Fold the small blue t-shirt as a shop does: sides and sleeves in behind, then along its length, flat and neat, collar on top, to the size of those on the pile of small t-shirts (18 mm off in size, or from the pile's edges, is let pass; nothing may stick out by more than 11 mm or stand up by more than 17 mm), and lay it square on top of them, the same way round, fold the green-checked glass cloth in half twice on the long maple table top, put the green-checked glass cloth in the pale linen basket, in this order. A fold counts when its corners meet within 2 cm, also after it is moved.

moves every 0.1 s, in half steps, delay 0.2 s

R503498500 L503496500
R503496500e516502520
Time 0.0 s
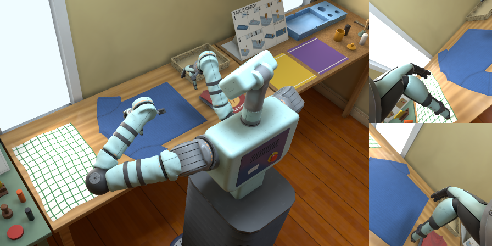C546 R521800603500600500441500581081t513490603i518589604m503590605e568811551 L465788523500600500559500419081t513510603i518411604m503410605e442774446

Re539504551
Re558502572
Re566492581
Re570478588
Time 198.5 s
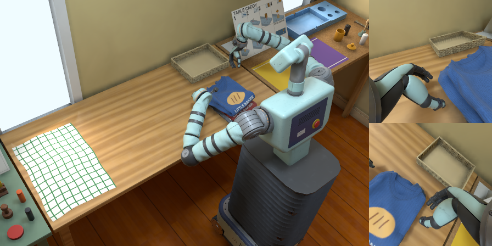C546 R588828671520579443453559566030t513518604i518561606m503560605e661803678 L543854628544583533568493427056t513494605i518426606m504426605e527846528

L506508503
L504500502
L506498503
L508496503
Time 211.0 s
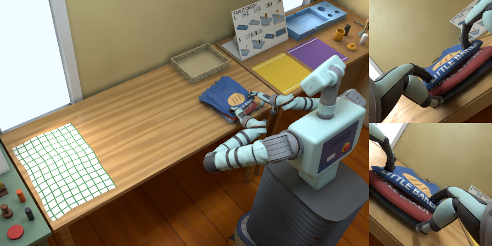C546 R610858631455587520442454568059t512504604i518573605m503577605e715850621 L585858607482583553555553435046t513488604i518431606m504429605e549842519

R502494493m500495500 L502494496m500505500
Rm500495500 Lt500496500i500502500m500501500
Rt500502500m500499500 Lt500490499i500505499m500503499
R501498499t501508500i500495500m500499500 Lt500497500i500502500m499503500
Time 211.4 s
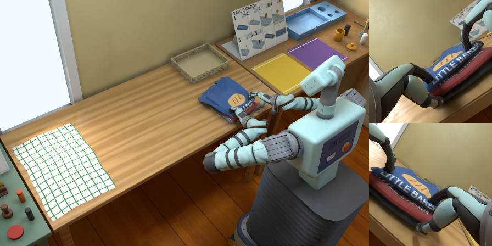C546 R611858630455587520442454568056t512504604i518571605m503574605e715850621 L585858606482583553555553435043t513489604i518434606m504433605e549842519

Rt500504500i500499500m500497500 Lt500497500i500504500
Rt500504500i500497500m500498500 Lt500494499i500505499m500504499
Rt500507500i500495500m500496500 Lt499500500i500500499m500502500
Lt500499500i500499500m500503500
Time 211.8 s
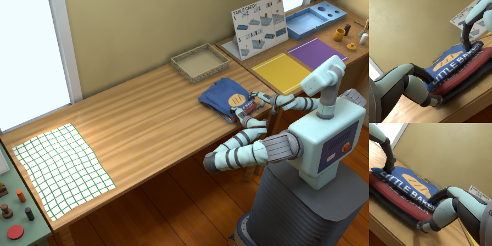C546 R611858630455587520442454568052t513507604i518569605m504574605e715850621 L585858606482583553555553435039t513486604i518436606m503433606e549842519

Ri500495500m500496500 Lt500500501
Rt500507500i500496500m500496500 Lt500499500
Rt500501500i500504500m500497500 Lm500503499
Ri500505500m500496500 Lm500504499
Ri500505500
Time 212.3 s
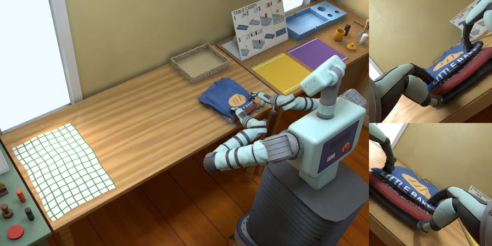C546 R611858630455587520442454568048t512508605i518566605m504572606e715850621 L585858606482583553555553435039t513486605i518436605m503434606e549842519

hold
Ri500501500m500495499 Lt500498500
Rt500501500i500496500 L500498497501500501500m500504500
R500492497504500502500m500494500 L500494497503498503500
R502486496507502505500t500501500i500495500 L501490499504498504500
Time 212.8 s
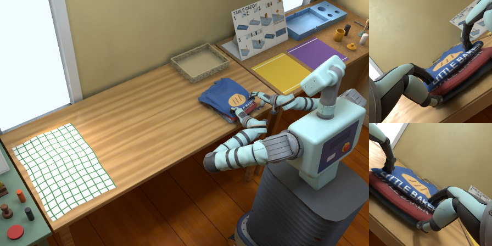C546 R611858630455587520442454568052t513507605i518571605m504572606e715850621 L585858606482583553555553435039t513486605i518436605m503435605e549842519

R503480497508502506500t500501500i500495500m500495500 L503484497507500505500m500504499
R503478497510500507500t500504500i500498500m500499500 L504480496508500506500m500502499
R503478494512500510500t500509499i500496499m500498499 L504482496508500509500t500497500m500500499
R503482494512500510500t500510499i500496499m500498499 L503486497508498509500t500499500m500497500
